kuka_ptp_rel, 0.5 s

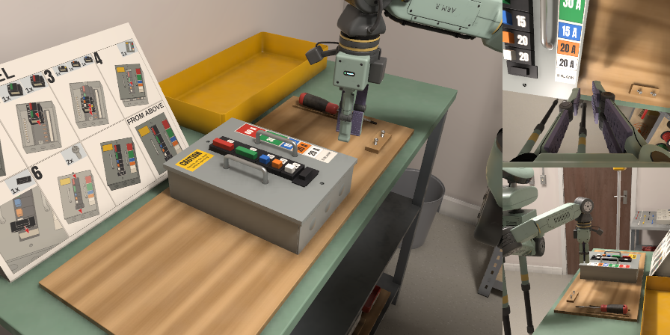R joints 90 107 -58 124 -57 105 38, 525 -121 129, 0 1 -100, 10 -99 -1, 20. Torso joints 583. Base. Camera 300 608 548, 42 -71 -56, -86 -50 0

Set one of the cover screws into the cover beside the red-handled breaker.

PTP_REL {A1 14.63, A2 -0.93, A3 -11.07, A4 -4.77, A5 -8.62, A6 -5.67, A7 -33.34}
SET_torso({t1 -0.8})
